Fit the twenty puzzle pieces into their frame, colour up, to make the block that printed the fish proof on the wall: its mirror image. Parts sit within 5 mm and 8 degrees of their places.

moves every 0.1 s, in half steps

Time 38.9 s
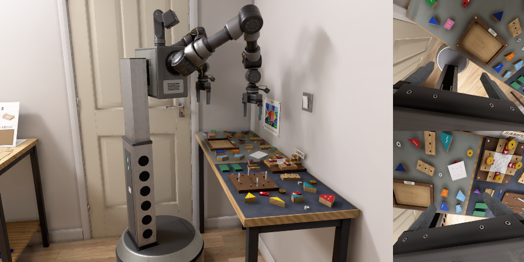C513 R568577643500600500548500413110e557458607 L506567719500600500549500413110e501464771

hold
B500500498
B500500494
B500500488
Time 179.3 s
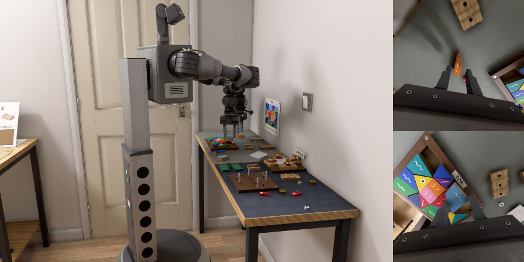C513 R545617694501600500595499469045e564524642 L567622747500600500430500429033e512527751

hold
R500500500
hold
hold
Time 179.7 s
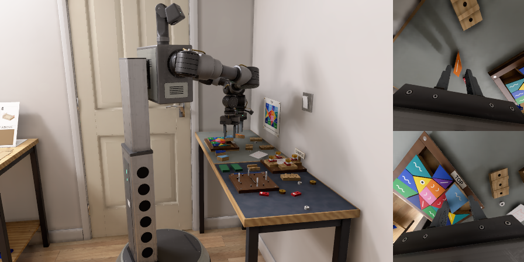C513 R545617694501600500595499468045e564524642 L567622747500600500430500429033e512527751

R500504500501500502500
R500510500
R500516500
R500520500
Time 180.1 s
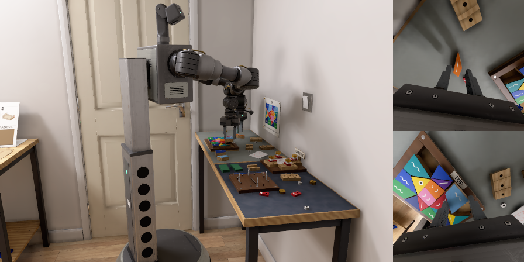C513 R546619694500600500595500468045e564526642 L567622747500600500430500429033e512527751

R496516497
R493508495
R495504494 L500506500499500498500
R496504496 L500512500
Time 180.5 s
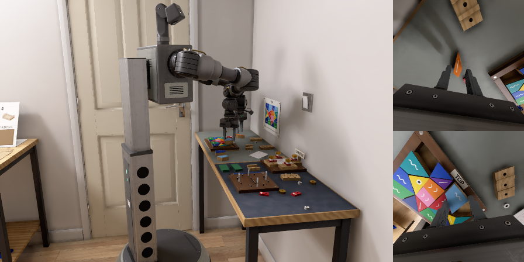C513 R545621693500600500595500468045e564527641 L567623747500600500430500429033e512527752

R497508499 L500518500
R498512501 L500518500
R500512504 L499516498
R501508506 L500512500
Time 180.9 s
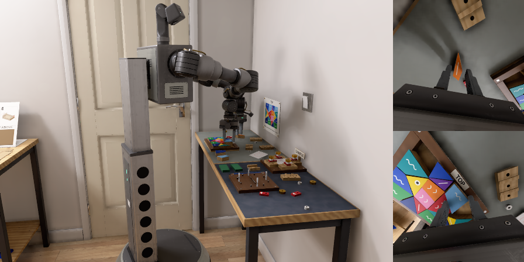C513 R544623693500600500595500468045e563529641 L567626747500600500430500429033e512530750

R501504506 L500508500
R502502504
hold
L499500498
R500500500500500500514 L499500498500500500480
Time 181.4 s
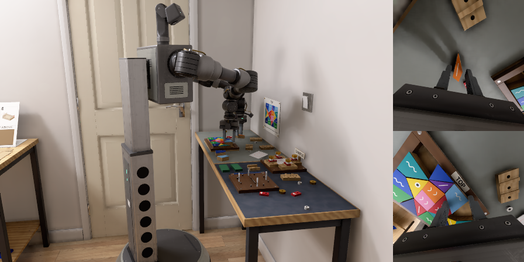C513 R545624694500600500595500468045e562529642 L567627747500600500430500429033e512530750

hold
hold
hold
hold
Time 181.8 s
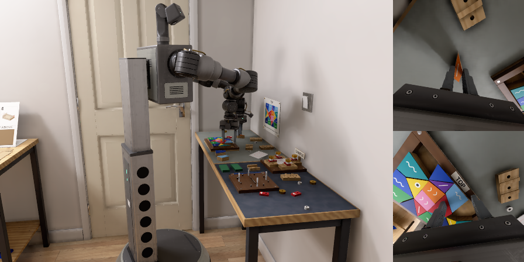C513 R545624694500600500595500468059e562529642 L567627747500600500430500429018e512531750

hold
R499496498 L500498500
R500482496500496500500e507482496 L500484500
R503464487500492500505e515470490 L498466496
R506454462500484500500e531464467 L490448480500502500500
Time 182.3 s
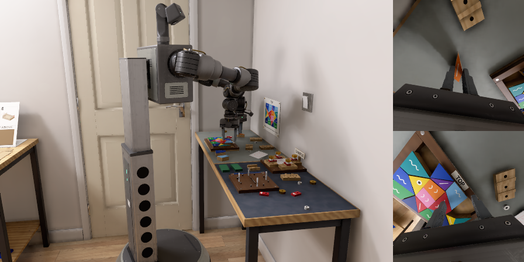C513 R545620693500600500596500471064e564526641 L567624747500600500430500429018e512528752

R508454434500476500500e544456445 L482440460500504500500
R512462407500472500500e549446431 L473450435500506500500e492466529
R515472390500468500500e550450420 L467464416500506500500e501474511
R514482384500468500500e544466409 L459482404501506502500e504478498
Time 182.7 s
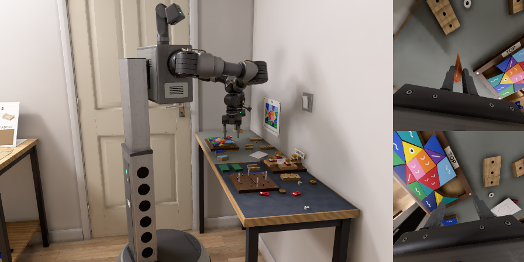C513 R547612676500600501599500489064e573516628 L562614735501600500427501431018e510522757

R515490381498466501500e539480403 L458492402498506501500e510490488
R516494383498466501500e532486397 L458500400498508501500e516490479
R515498386498468501500e527488397 L458500402498508501500e519494471
R514500393500470500500 L458500402500506500500e522498463
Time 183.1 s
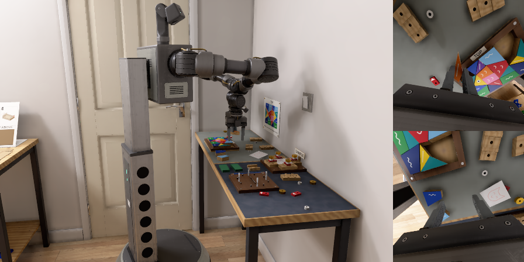C513 R550611652500600500599500513064e580513608 L553613715501600500424500435018e513520753

R512500407500474500500e511504405 L458500402500506500500e528492453
R509500428500480500500 L458502402500506500500e529490446
R507500450498488501500 L460502406500508500500e524502446
R504500476498494501500 L463506411498506501500
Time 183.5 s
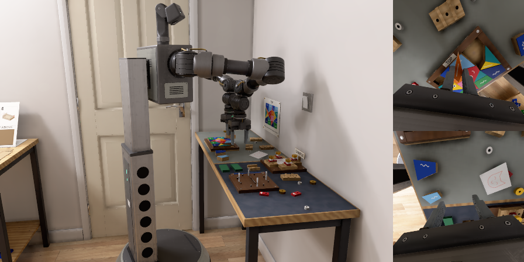C513 R552611637500600501596500527064e581513592 L545613695501600500421501438018e518519743

R501500493 L468512426498506501500
L476516447
L485516465
L494512483500502500500
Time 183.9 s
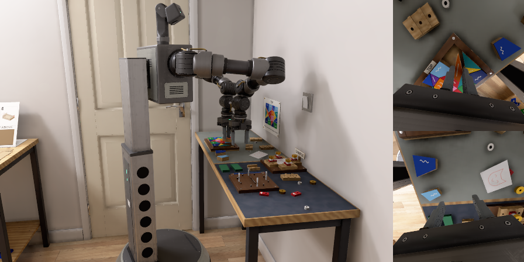C513 R552611636499600500596501528064e581513590 L540616684501600500420500441018e520523735

hold
hold
L498500501
hold
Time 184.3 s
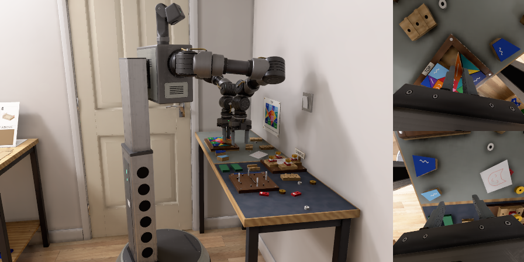C513 R552611636499600500596501528064e581513591 L539617683501600500419500441018e520523735

L498502501
L498504501
L498512501501502502500
L498520501
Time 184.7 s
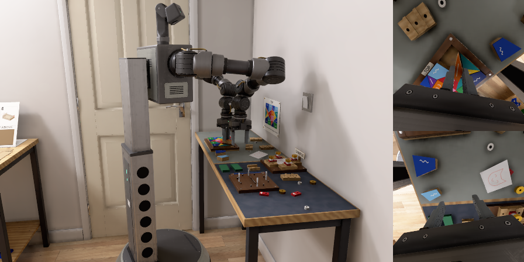C513 R552611636499600500596500528064e581513591 L539618683500600500419500442018e520524735

L496520502
L493512504
L491504504
L491502504
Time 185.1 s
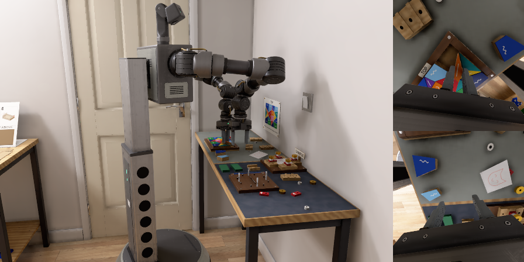C513 R552611636499600500596501528064e581513591 L538621683500600500419500442018e520526735

L495506503
L497512499
L499514498
L500510500
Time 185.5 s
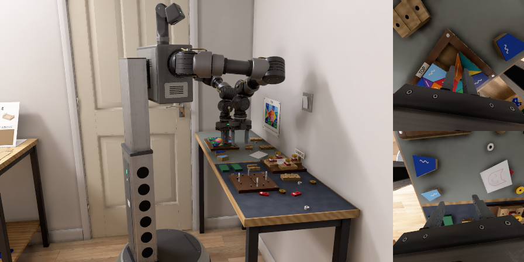C513 R552611636499600500596501528064e581513591 L537623684500600500419500442018e519528735

L500506500
hold
L500502500500500500514
L500500500
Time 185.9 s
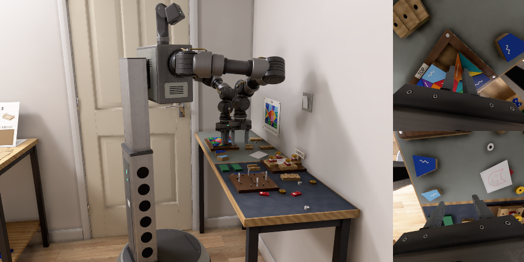C513 R552611636499600500596500528064e581513591 L537624684500600500419500442018e519528735

hold
hold
R496500500499496498500 L501490502
R490500498499492498500 L501476506
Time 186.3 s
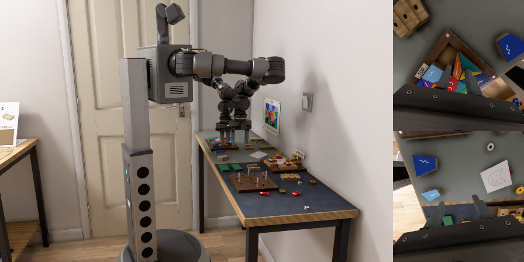C513 R552611636500600500596500528064e581513591 L537624684500600500419500442032e519528735

R481500498496484497500 L504464522500500500540
R473500495495478498500 L510460548500500500540
R466500494492472497500 L517462574500500500540e485458561
R463500494491470495500 L520470590500500500529e479462566
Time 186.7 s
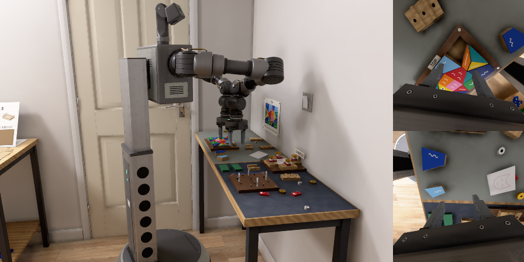C513 R547611635502600497591500542064e581514597 L539616692500600500419500442075e518522742

R460502495491466495500 L523478600e472470570
R459504494493466495500e488494575 L524484604e467478568
R461510493492466493500e484494581 L524488604e469476564
R462512492492466493500e480506581 L525490606
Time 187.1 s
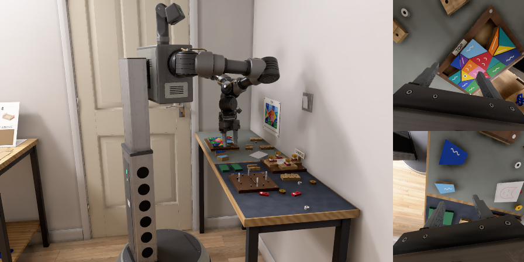C513 R539612633507599492578499563064e579514611 L545612713500600500418500442090e512516756

R463518494492466493500 L524494604
R468524494493466495500e472526570 L524496604
R476530496495468494500e472518570 L524498602
R486530498495472494500e469520560 L524498604
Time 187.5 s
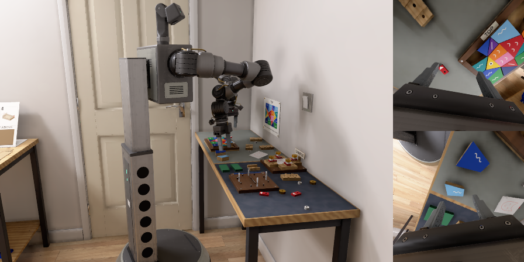C513 R533617632514599490561499579064e574518626 L550611734500600500418500442090e506513765

R490526498495476494500e478524542 L524498604
R495520498497482495500e487522524 L525498606
R500512500499490498500 L523500596500500500500
R501506497500496500500 L520500586
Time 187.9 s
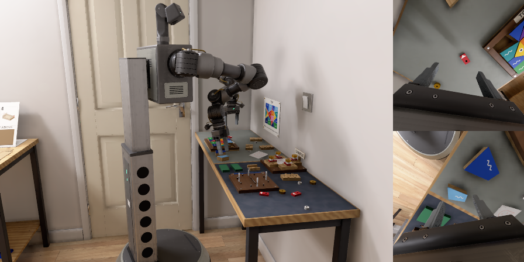C513 R532621632518598490550500587064e570522632 L555611755500600500418500442090e503512769

L517500572
L513498554
L507500532
hold
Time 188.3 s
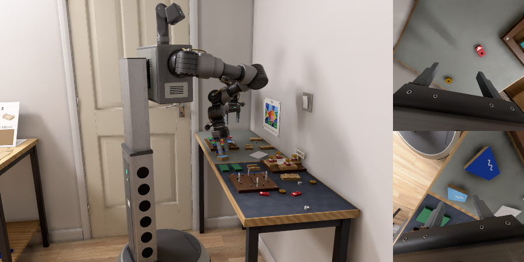C513 R532621632518598490550500587064e570522631 L557611767500600500418499442090e503513769

L501500502
hold
hold
R500506500
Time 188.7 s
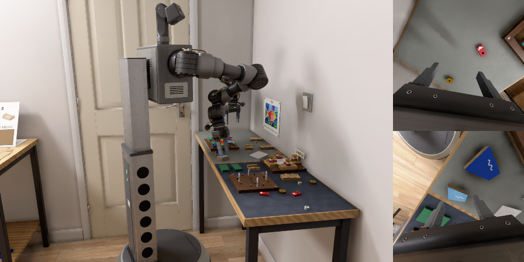C513 R532621632518598490550499587064e570522631 L558611767500600500418500442090e503513768

R499512498
R499518498
R500520500
R500518500
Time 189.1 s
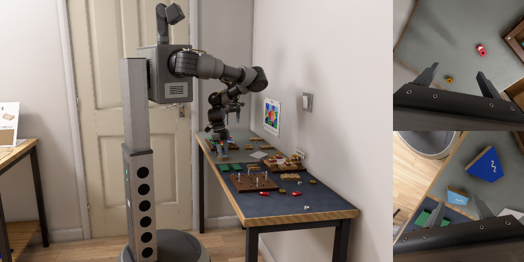C513 R532625632518598490550500587064e570525630 L558611767500600500418500442090e503513768

R499516498
R500510500
R500506500
hold
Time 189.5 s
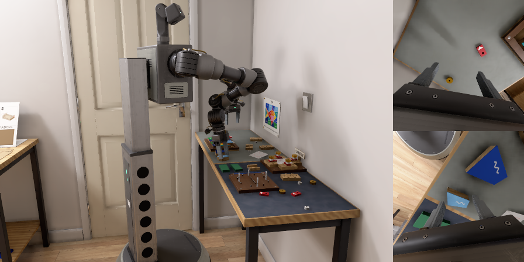C513 R532627632518598490550499587064e570528629 L558611767500600500418500442090e503513768

hold
R498500501497500499480
hold
R500500500500500500500
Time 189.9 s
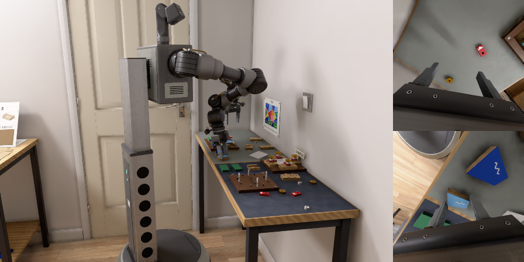C513 R531627632519598489550500587050e570528630 L558611767500600500418500442090e503513768

hold
R500496500
R500480500
R501462506500498500500
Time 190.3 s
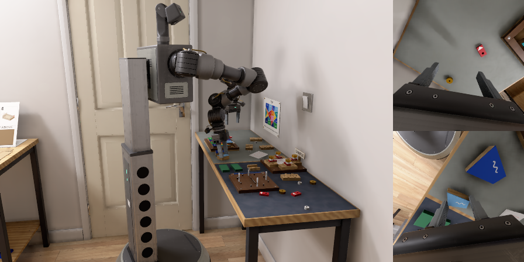C513 R532625632518598490550500587049e570527630 L558611767500600500418500442090e503513768

R503448530500486500500
R505444555500474500500
R510454584500466500500
R513468603500462500500e482450540
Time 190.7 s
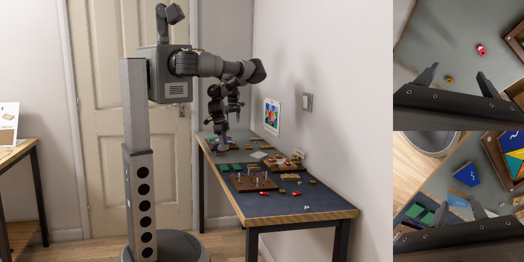C513 R533615645520598493533500595049e569516636 L557611767500600500418500442090e503513768

R515482613500460500500
R515492615500460500500
R515498615500460500500
R515500615502458499500
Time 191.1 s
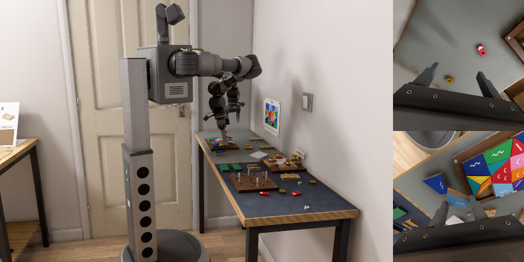C513 R536613668521598498505501600049e565511644 L558611767500600500418500442090e503513769

R516500615502458499500
R517500616500458500500e470488539
R515500617500460500500e467492541
R515500617502460499500e471514532
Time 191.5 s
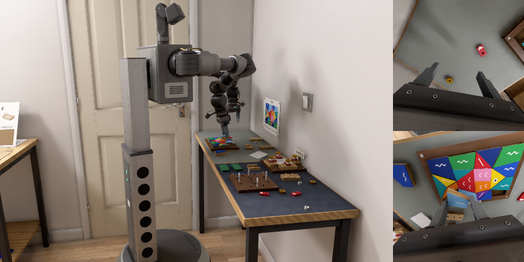C513 R540613692520598504476501597049e559509652 L558611767500600500418500442090e503513768

R515502615502460499500e470524530
R515504613502460499500e465534533
R514506605502462499500e462540532
R510510589502468499500e464546527
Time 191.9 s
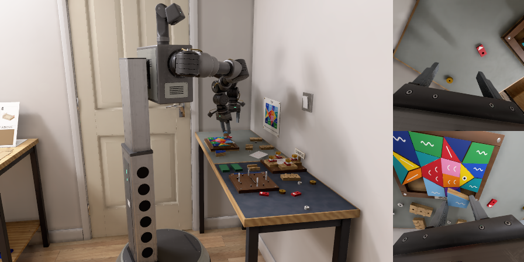C513 R543614714518598510451501587049e552515658 L558611767500600500418500442090e503513769

R509516563502476499500e471542519
R506520539500482500500e476532514
R504514518500490500500
hold
